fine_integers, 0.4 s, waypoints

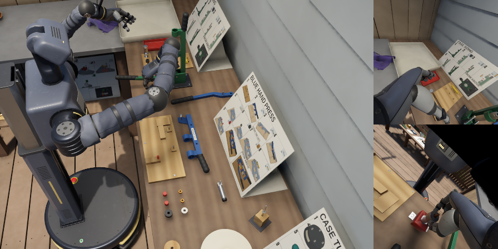R 433 101 111, 0 1 -100, -100 -3 0, 13, tips 16 27 124, 16 66 125, 7 45 63, -10 43 56, -22 42 51. L 412 412 259, 68 -40 -61, -42 -90 13, 96, tips 15 12 123, 21 -106 124, 4 -106 125, -13 -107 122, -28 -104 102. Base. Camera 218 -1043 1172, 21 62 -75, 95 -31 1
43278,10132,11141,-22544,21774,125,1324,1626,2739,12386,1550,6590,12524,657,4535,6263,-1026,4281,5597,-2195,4157,5080,41161,41186,25870,25312,-4707,11884,9600,1502,1197,12309,2111,-10564,12424,395,-10618,12530,-1256,-10691,12154,-2816,-10439,10221,0,0,0

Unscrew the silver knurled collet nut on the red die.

43287,10161,11148,-19196,24864,-46,1820,1644,2350,12395,1572,6918,12539,658,4545,6268,-1062,4232,5574,-2153,4157,5070,41234,41191,25894,25305,-4710,11881,9600,1501,1195,12310,2112,-10563,12425,395,-10616,12531,-1257,-10691,12154,-2816,-10438,10222,2,2,6
